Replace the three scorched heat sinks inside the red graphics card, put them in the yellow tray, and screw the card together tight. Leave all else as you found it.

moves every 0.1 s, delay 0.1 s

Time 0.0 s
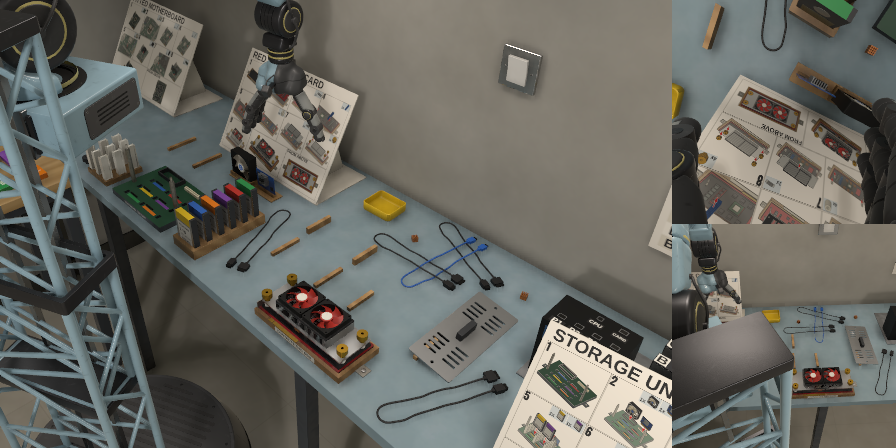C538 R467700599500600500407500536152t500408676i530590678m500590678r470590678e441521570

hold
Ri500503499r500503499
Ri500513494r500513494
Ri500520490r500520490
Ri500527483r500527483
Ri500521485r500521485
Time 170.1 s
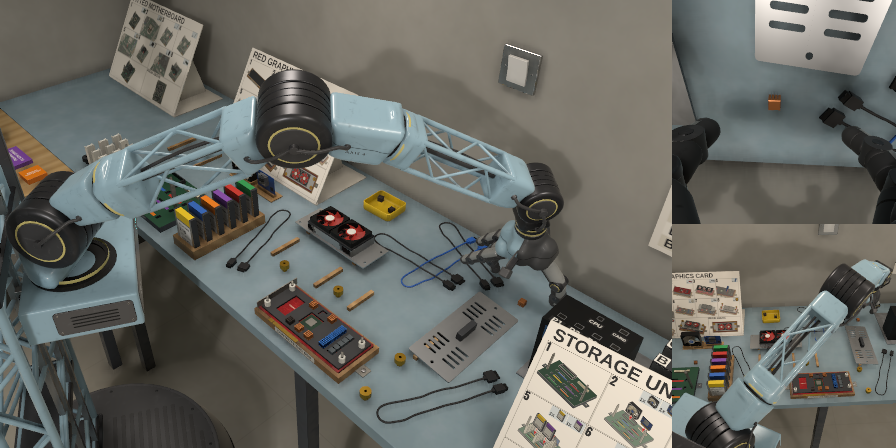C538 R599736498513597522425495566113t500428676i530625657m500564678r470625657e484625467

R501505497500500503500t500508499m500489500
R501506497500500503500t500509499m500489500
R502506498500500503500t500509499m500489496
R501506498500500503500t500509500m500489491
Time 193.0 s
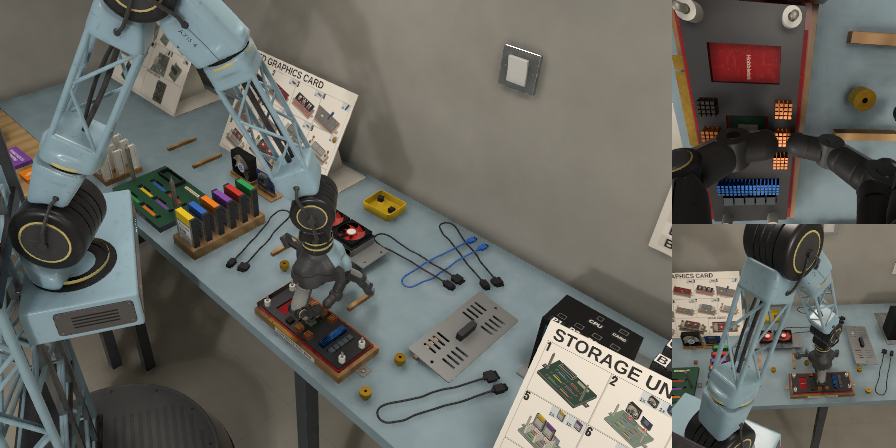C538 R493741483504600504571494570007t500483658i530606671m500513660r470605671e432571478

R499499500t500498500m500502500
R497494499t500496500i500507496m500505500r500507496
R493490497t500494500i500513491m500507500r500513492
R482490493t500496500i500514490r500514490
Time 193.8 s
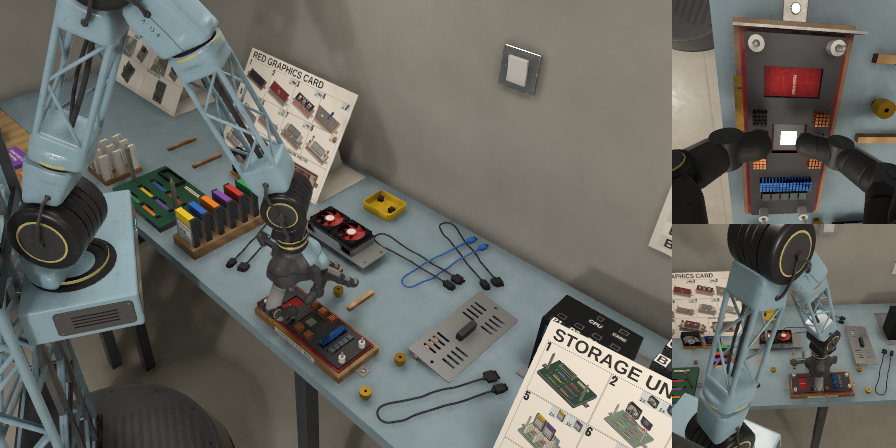C538 R479736478506600506571492570020t500477658i530622660m500520660r470619662e419565475

R490507496i500503497
R497506498i500505496
R499502500r500505496
Ri500503497
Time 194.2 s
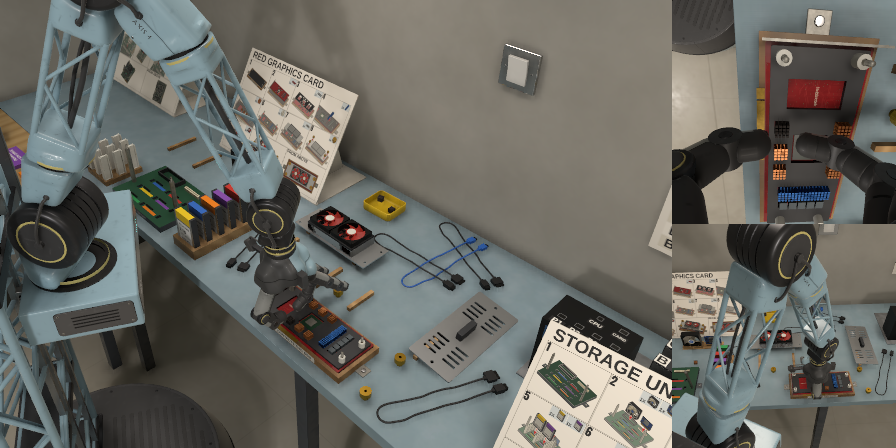C538 R476738476506600506571492570021t500477658i530623658m500521660r470622660e419566474

Rr500502498
hold
R501504500500501500500
R501508500
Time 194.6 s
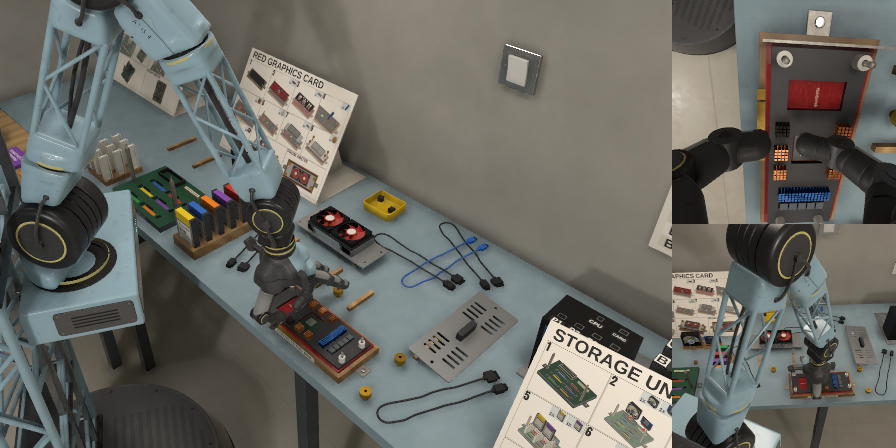C538 R476739477506600505571492570021t500477658i530625656m500521660r470625657e420566474

R501509500499501501500
R500507500
R500504500500500500500
hold
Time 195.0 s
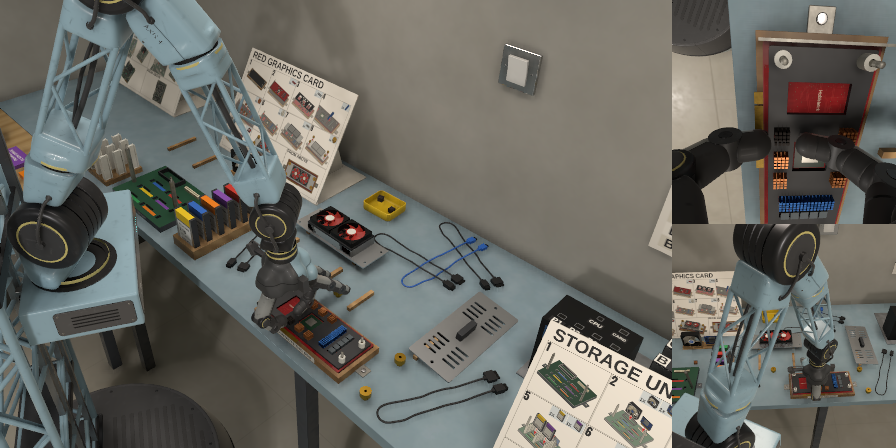C538 R477742477505600505572493569021t500477658i530625656m500521660r470625657e424568475

R500500500
Rt500502500m500498500
Rt500505500m500494500
Rt500505500
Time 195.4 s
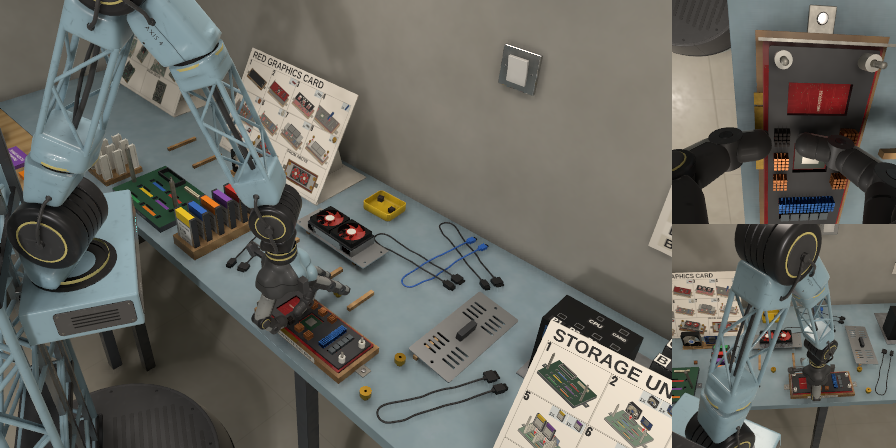C538 R477742477505600505572493569019t500478658i530625656m500520660r470625657e424568474

Rt500504500m500494499
Rt500503500m500494499
Rt500503500m500495500
Rt500504500m500495500
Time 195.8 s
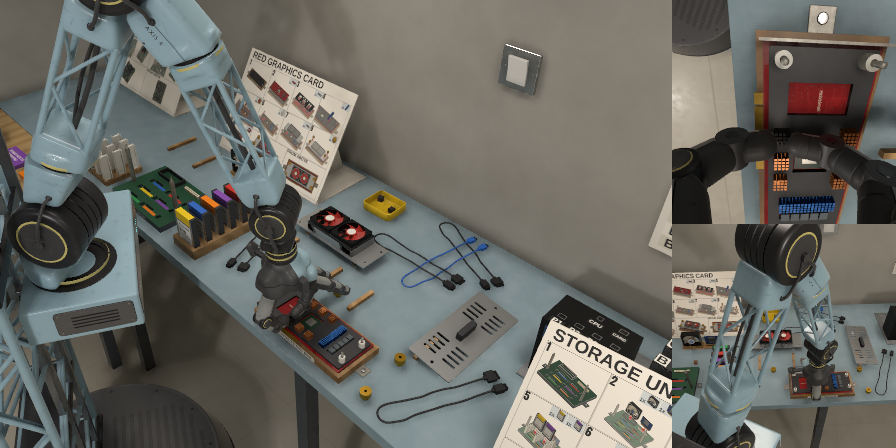C538 R477742477505600505572493569007t500482658i530625656m500512660r470625657e424568474

Rt500500499i500499501m500498499r500499501
R500500500t500501498i500493506m500496497r500494505
R500498500r500493506
R500494500t500503498i500492506m500495497r500492506
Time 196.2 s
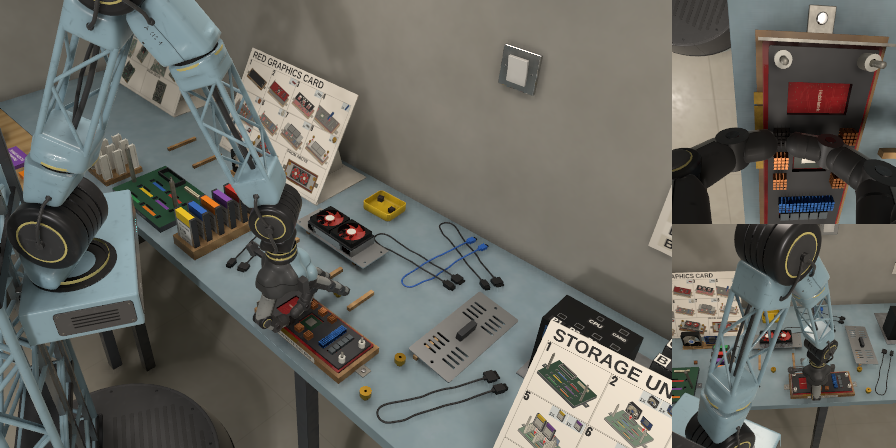C538 R477741477505600505572493569007t500482658i530620661m500512660r470620661e423567475

R502489504500499500500i500492506m500495498r500492506
R505487510500496500500i500492506r500492506
R511487522500492500500i500492505r500492505
R517489534500488501500i500493504
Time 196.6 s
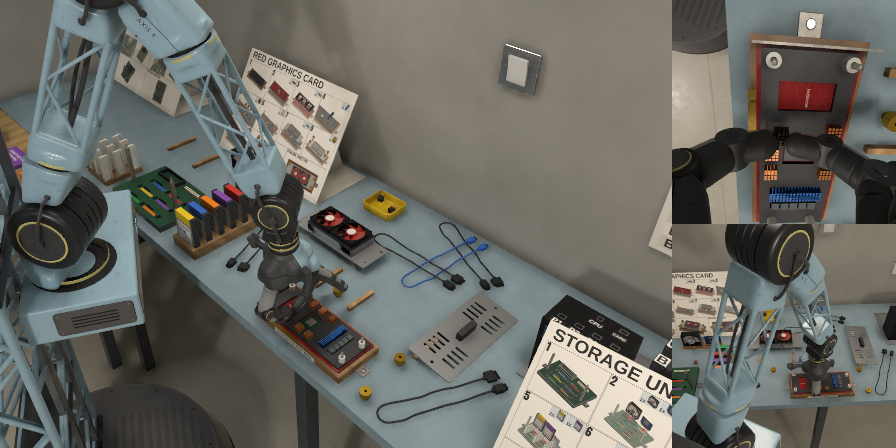C538 R478737480505600505569493572007t500482658i530612667m500511660r470612667e420566476

R523489544499484501500i500495503r500496502
R525488548499483500500
R525488549500483500500
R525488549500483500500
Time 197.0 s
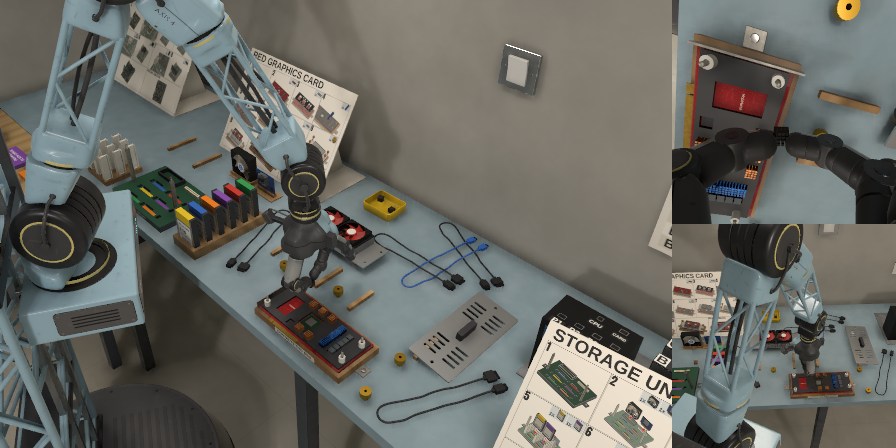C538 R489731501503600505548495587007t500482658i530606671m500511660r470607670e422567483

R525488549500482500500r500499501
R525488549500482500500
R525488549500483500500
R525490549500483500500
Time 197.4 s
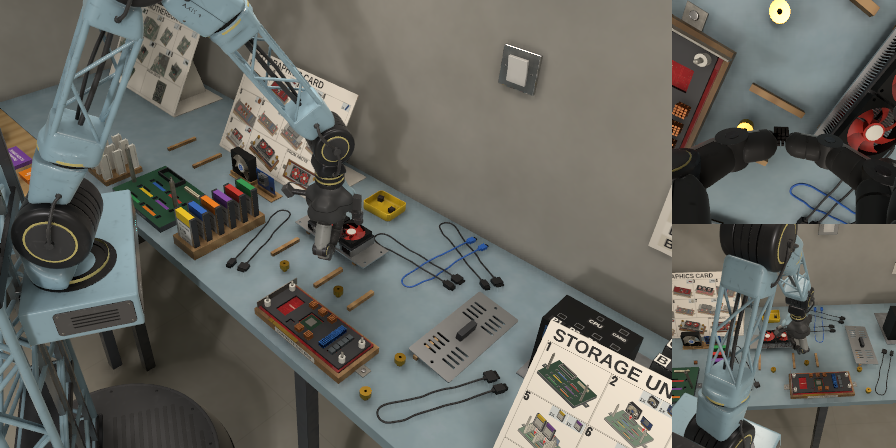C538 R500726522501600504524496597007t500482658i530606671m500511660r470606671e428570489

R525493550501483500500
R526497550501482500500
R526501550500482500500
R526504550500482499500
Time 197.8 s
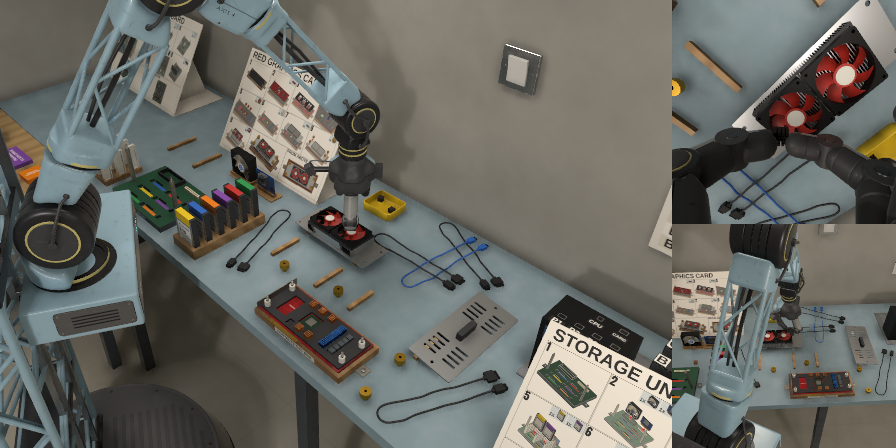C538 R509725540499600504501496600007t500482658i530606671m500511660r470606671e435574494

R525508550500483499500
R525512548500483499500
R524517549500483499500
R524519547500484499500
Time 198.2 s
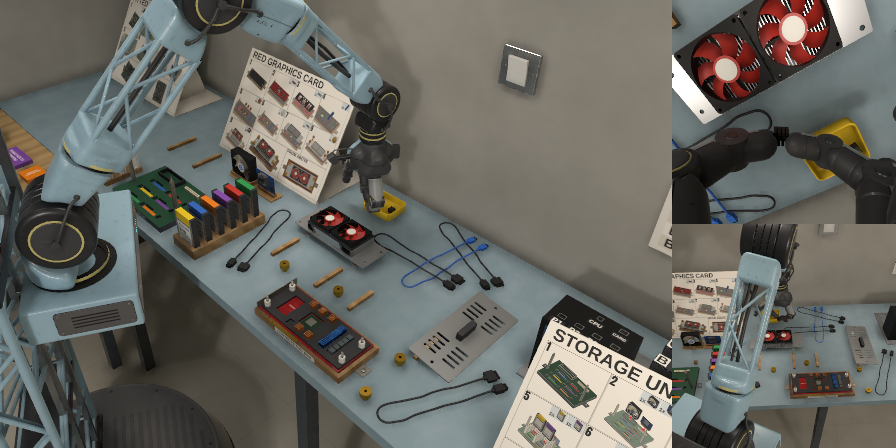C538 R520729561498600503475496597007t500482658i530606671m500511660r470606671e448584503

R522519542500485499500
R519517538501487499500
R514513528501490499500
R509509518500493499500
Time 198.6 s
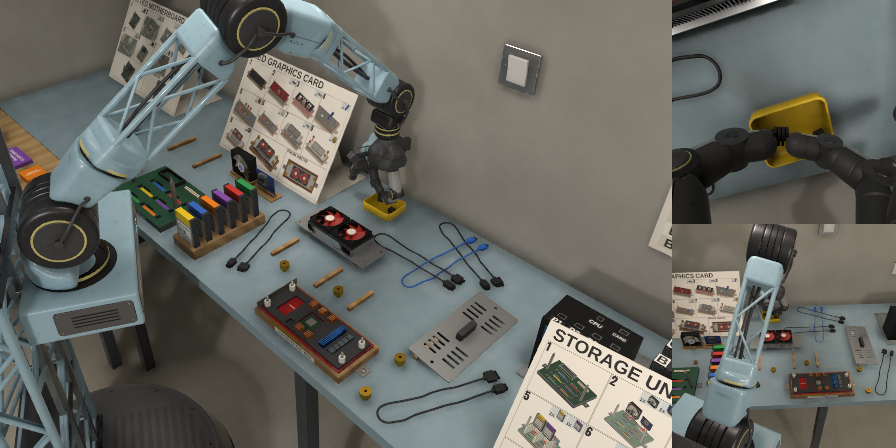C538 R529736579498600503456497589007t500482658i530606671m500511660r470606671e460598513

R504504508
hold
R500499499
R500499500501500500500
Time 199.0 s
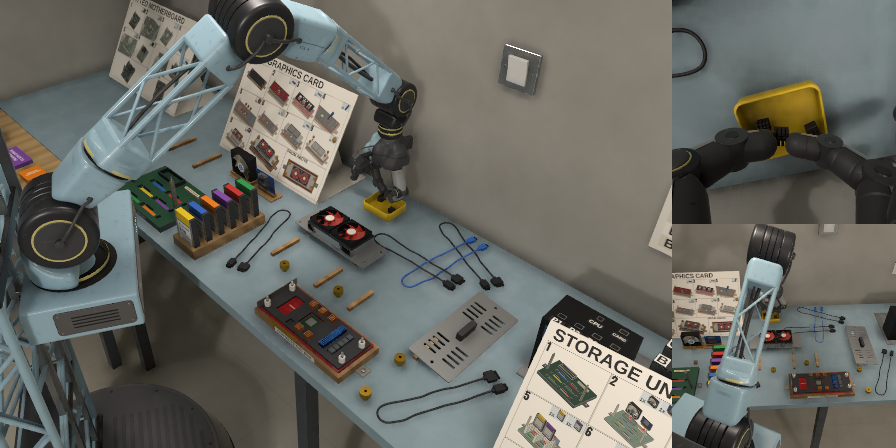C538 R530738582498600502452497587007t500482658i530606671m500511660r470606671e462602516

R500500500
hold
R500501500
R500505500
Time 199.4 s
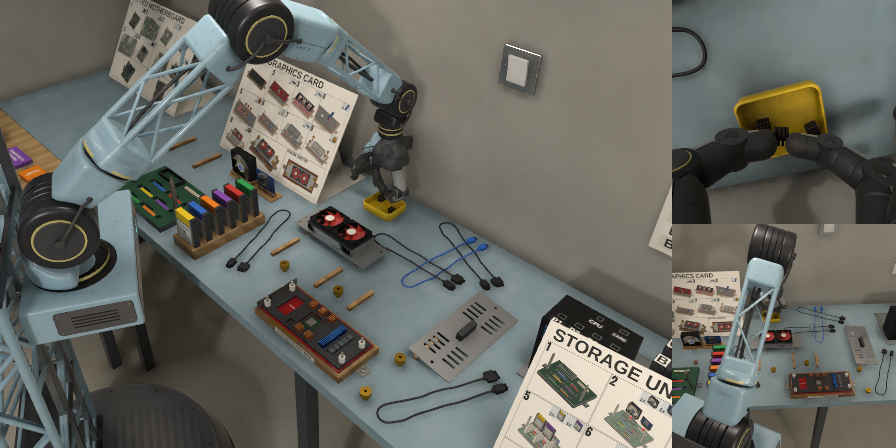C538 R530738582498600503452497587007t500482658i530606671m500511660r470606671e463602515

R500511500
R500513500
R499511500t500503499m500496498
R500505499t500501500m500499500
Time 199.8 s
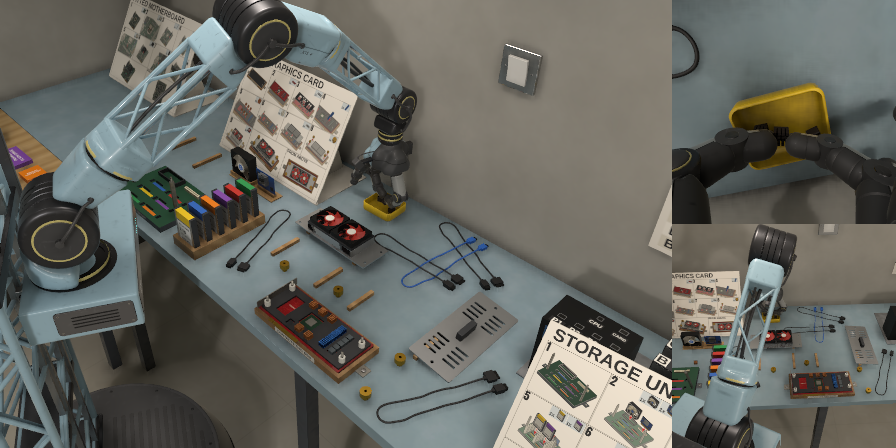C538 R530743582498600503452496587007t500482658i530606671m500511660r470606671e464604516

R500501499t500499500m500501500
hold
R500498500t500498500m500502500
R500491500t500496500i500509495m500506500r500508495
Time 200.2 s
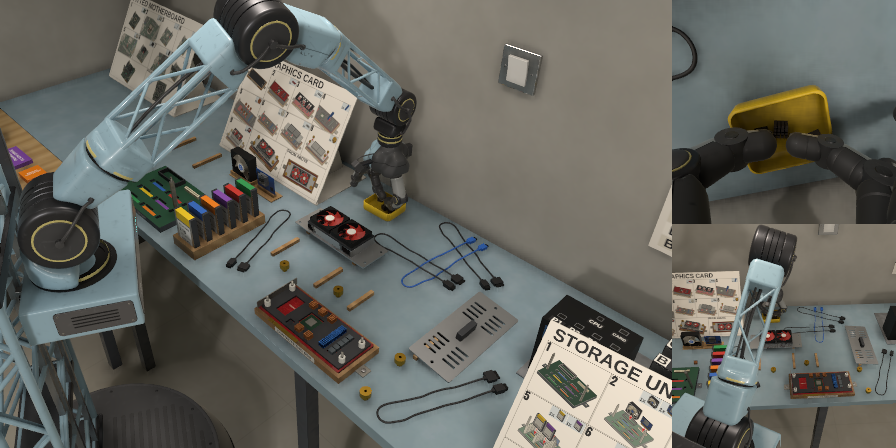C538 R530743582498600503452497587008t500481658i530606671m500512660r470606671e464604516

R499483498t500494500i500513491m500509500r500513491
R493477487500497500500t500496500i500513490r500514490
R487475475501494501500t500499500i500508493m500504500r500511492
R482476463501492502500i500508493
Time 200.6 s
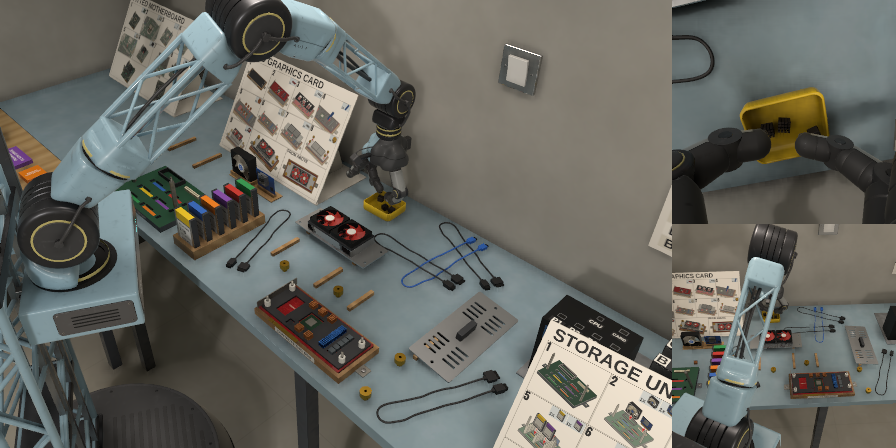C538 R529736579498600503449496586021t500476658i530615665m500520660r470619662e462600514

R478479456501491503500i500508493r500503497
R474482456501490504500r500502498
R470482458501489504500i500503497r500504496
R462483468501488504500i500503497e475475475
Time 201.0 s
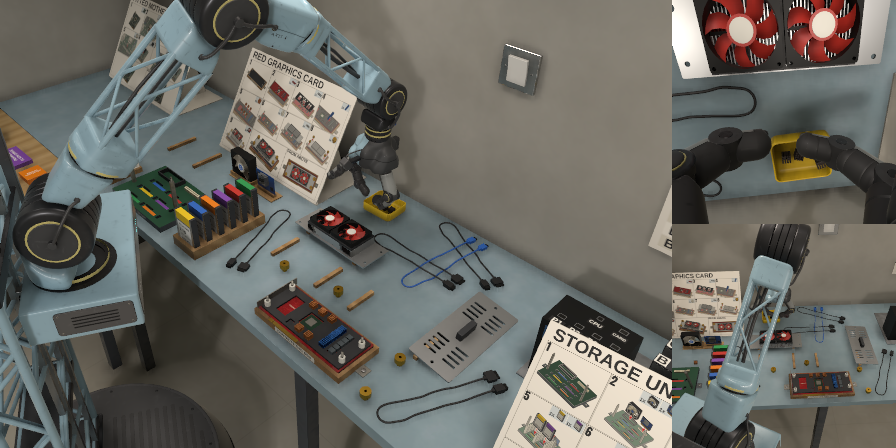C538 R519727561494600505438493578021t500477658i530620661m500521660r470621660e454589499

R454485481501488504500
R449490498500489503500i500503497
R448494511500490503500
R449497521500491503500i500503497
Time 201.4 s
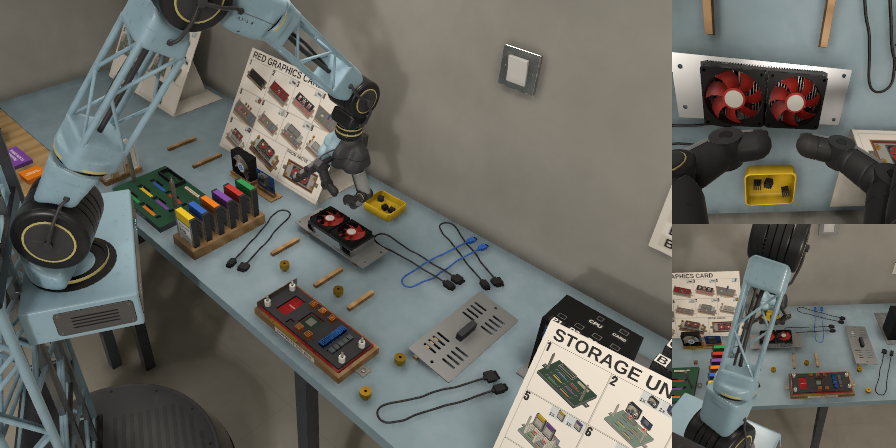C538 R496721557490599505425489565021t500477658i530617664m500521660r470622660e441577492

R450498524500492503500i500505496
R450499526500492502500
R451499526500492502500
R451498527500492502500i500505495
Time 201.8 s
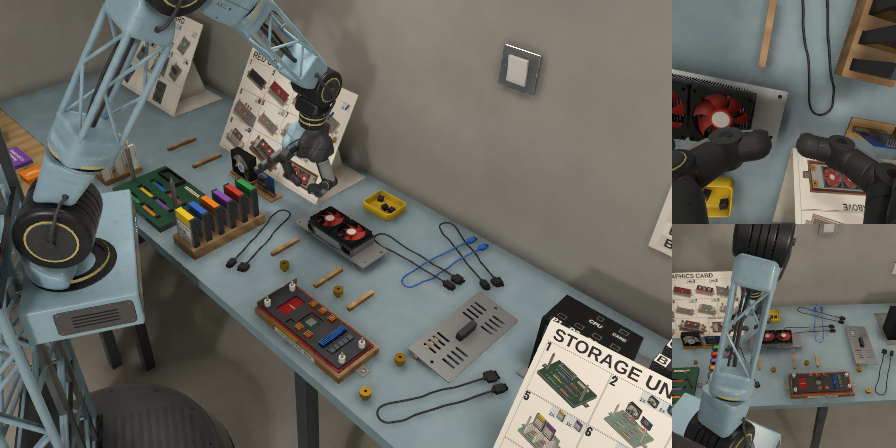C538 R478721566487599504419488557021t500477658i530620661m500521660r470622660e435574495

R452499526500492502500i500504496
R451499526500492502500i500504496
R451498526500492502500i500503497
R451498526501492502500
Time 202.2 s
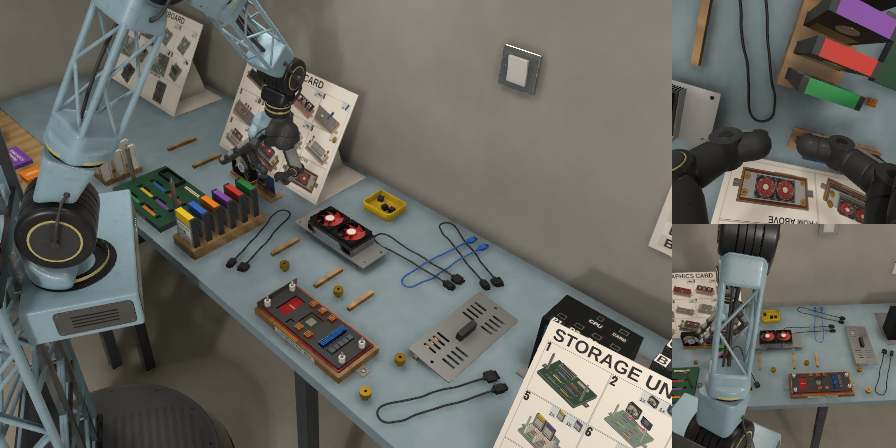C538 R454720578485599501412486546021t500477658i530620661m500521660r470622660e429572502

R451499526501492502500
R452499526500493502500i500503497
R453499525500493502500i500503497
R458502522500493502500i500503497
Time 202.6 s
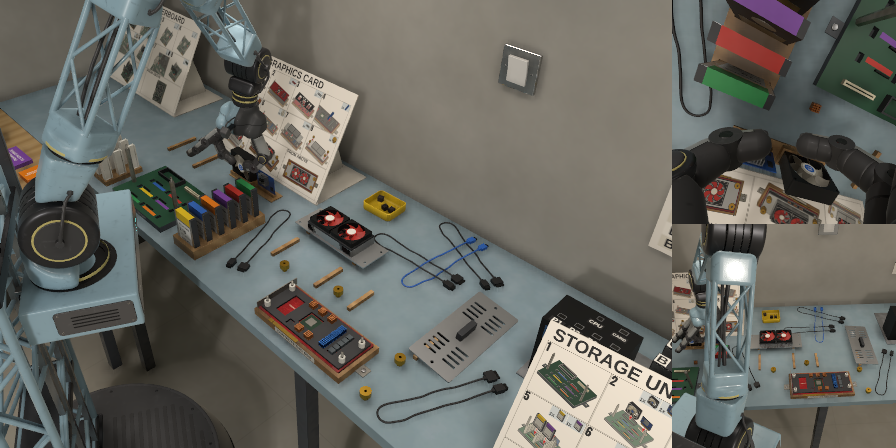C538 R434720589483599500408484536021t500477658i530618663m500521660r470622660e425571508

R465506518500494502500i500503497
R478515512
R489522506501499501500
R497526501
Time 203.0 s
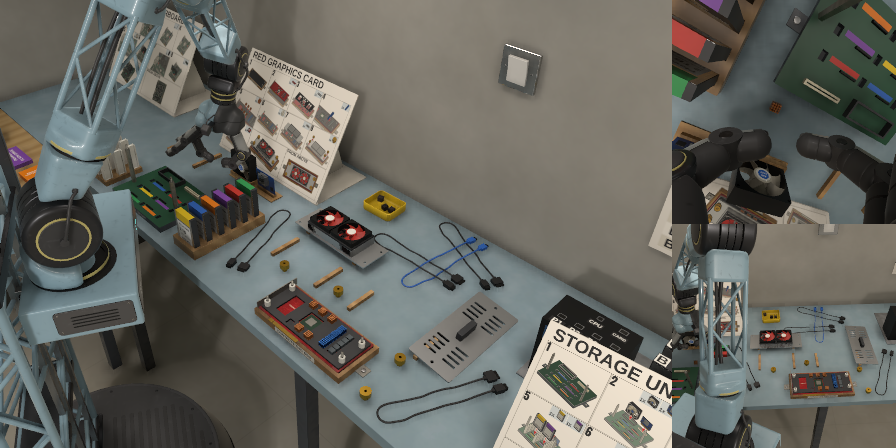C538 R423724595482598498406483531021t500477658i530616665m500521660r470622660e426573514

R500526500501499500500i500506495
R500526500
R500525500
R501522500i500505496
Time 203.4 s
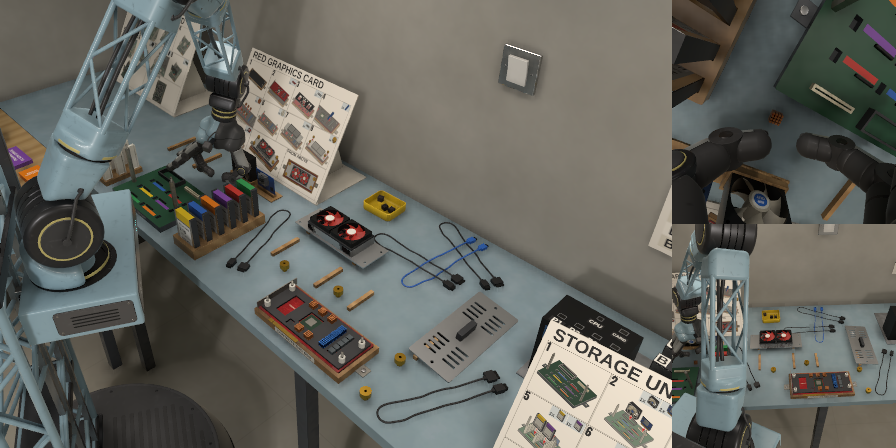C538 R423737595481598499406483530021t500477658i530618663m500521660r470622660e433580522

R500518500i500505496
R500510500i500505496
Ri500504496
hold
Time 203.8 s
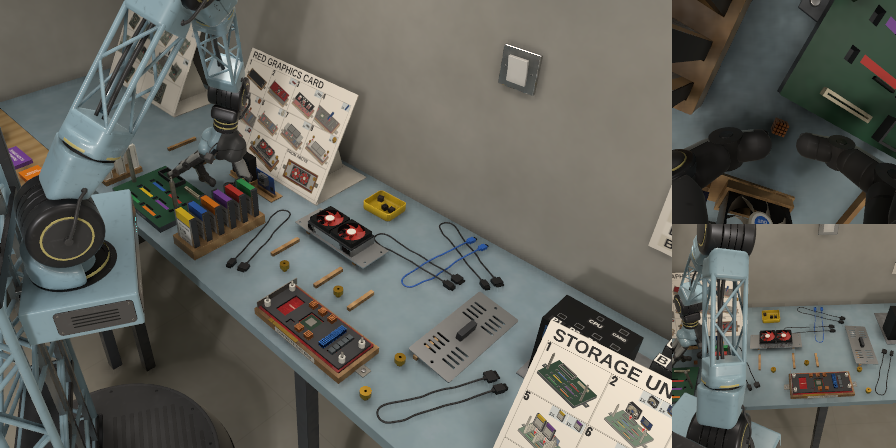C538 R423742595481598499406483530021t500477658i530623659m500521660r470622660e435582525

Ri500503497
R500501500
R499506500i500505496
R498511500
R498513501i500502498
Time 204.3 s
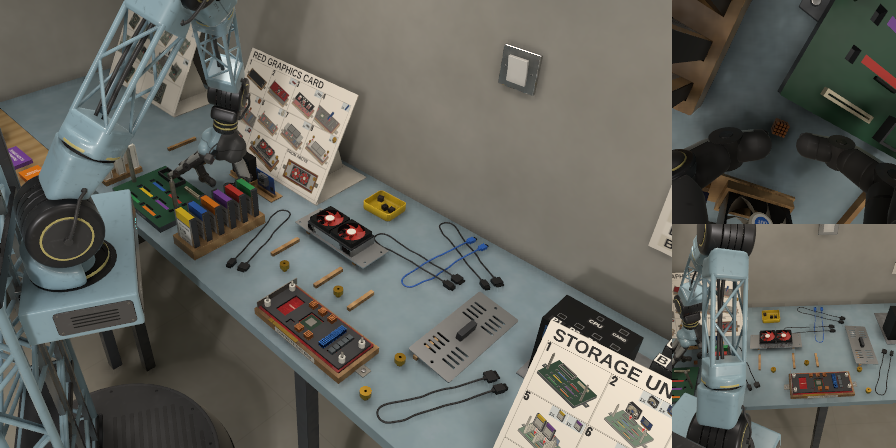C538 R423744595481598499406483530021t500477658i530624658m500521660r470622660e436584526

R499512500t500502500m500498500r500503497
R500507500t500505500m500495500
Rm500495500
Rt500504500m500495500
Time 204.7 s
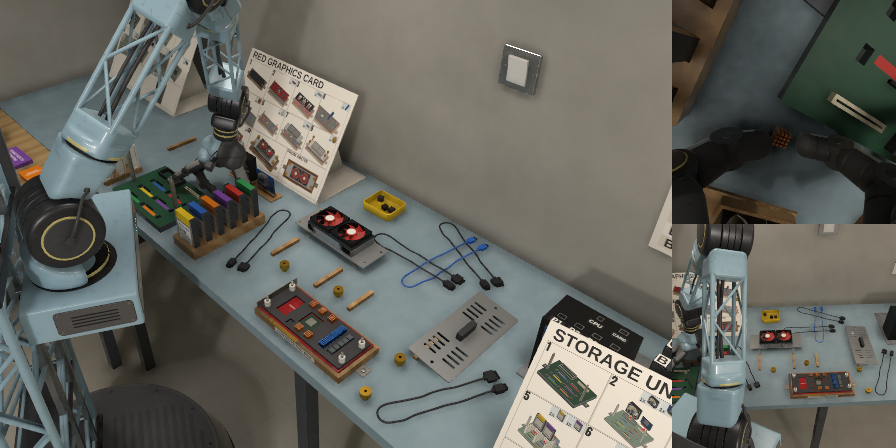C538 R422748595481598499406483530015t500480658i530625657m500518660r470621660e437586528

Rt500504500m500495500
Rm500495500
Rt500504500m500495500
Rt500500499m500498499
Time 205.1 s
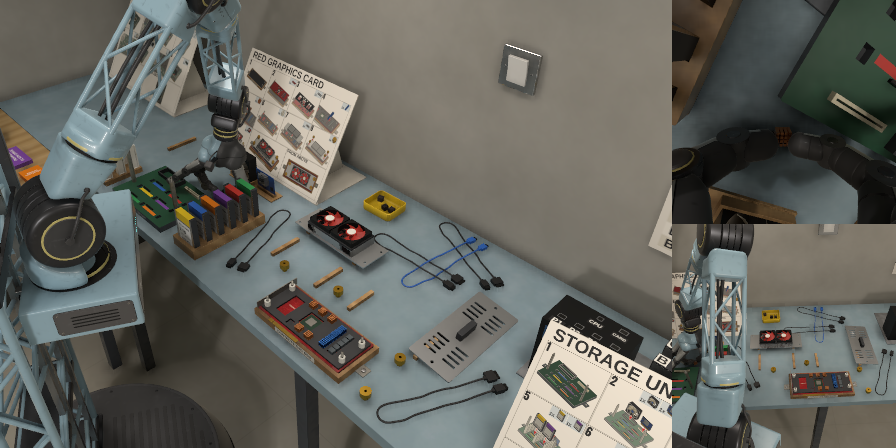C538 R422747595482598499406483530007t500483659i530625657m500513661r470621661e437585528

Rt500502498i500495504m500496497r500501499
Ri500493506r500498502
Rt500503498i500493506m500495497r500496503
R500497500i500492506r500497503
